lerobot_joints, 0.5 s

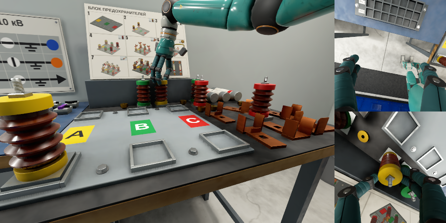R joints 100 57 -50 62 -99 93 81, 677 -271 110, 17 11 -98, -57 82 0, 45, tips 0 -32 145, 12 29 147, -12 29 147. L joints 131 92 -76 85 -72 115 -64, 478 406 298, 0 0 -100, 0 -100 0, 126, tips 0 75 145, 12 -74 147, -12 -74 147. Torso joints 394. Base. Camera 180 -43 144, 85 -44 -29, -46 -89 0
{"right_j1.pos": 100.1, "right_j2.pos": 57.0, "right_j3.pos": -50.4, "right_j4.pos": 62.2, "right_j5.pos": -98.5, "right_j6.pos": 92.8, "right_j7.pos": 81.3, "right_grip.pos": 35, "right_thumb_x.pos": 0.0, "right_thumb_y.pos": -32.3, "right_thumb_z.pos": 145.2, "right_index_x.pos": 11.5, "right_index_y.pos": 29.4, "right_index_z.pos": 146.6, "right_middle_x.pos": -11.5, "right_middle_y.pos": 29.3, "right_middle_z.pos": 146.7, "left_j1.pos": 131.3, "left_j2.pos": 91.6, "left_j3.pos": -75.8, "left_j4.pos": 84.7, "left_j5.pos": -71.6, "left_j6.pos": 115.0, "left_j7.pos": -63.6, "left_grip.pos": 100, "left_thumb_x.pos": 0.0, "left_thumb_y.pos": 75.1, "left_thumb_z.pos": 145.4, "left_index_x.pos": 11.5, "left_index_y.pos": -74.0, "left_index_z.pos": 146.6, "left_middle_x.pos": -11.5, "left_middle_y.pos": -74.0, "left_middle_z.pos": 146.6, "t1.pos": 393.6, "forward.pos": 0.0, "left.pos": 0.0, "turn_left.pos": 0.0}

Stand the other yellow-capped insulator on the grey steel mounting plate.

{"right_j1.pos": 102.7, "right_j2.pos": 57.3, "right_j3.pos": -50.1, "right_j4.pos": 61.5, "right_j5.pos": -97.9, "right_j6.pos": 95.2, "right_j7.pos": 81.3, "right_grip.pos": 22, "right_thumb_x.pos": 0.0, "right_thumb_y.pos": 1.3, "right_thumb_z.pos": 132.1, "right_index_x.pos": 11.5, "right_index_y.pos": 4.8, "right_index_z.pos": 138.5, "right_middle_x.pos": -11.5, "right_middle_y.pos": 4.7, "right_middle_z.pos": 138.6, "left_j1.pos": 131.3, "left_j2.pos": 91.8, "left_j3.pos": -75.8, "left_j4.pos": 84.9, "left_j5.pos": -71.5, "left_j6.pos": 115.0, "left_j7.pos": -63.6, "left_grip.pos": 100, "left_thumb_x.pos": 0.0, "left_thumb_y.pos": 75.1, "left_thumb_z.pos": 145.4, "left_index_x.pos": 11.5, "left_index_y.pos": -74.0, "left_index_z.pos": 146.6, "left_middle_x.pos": -11.5, "left_middle_y.pos": -74.0, "left_middle_z.pos": 146.6, "t1.pos": 393.8, "forward.pos": 0.2, "left.pos": -0.1, "turn_left.pos": 0.0}
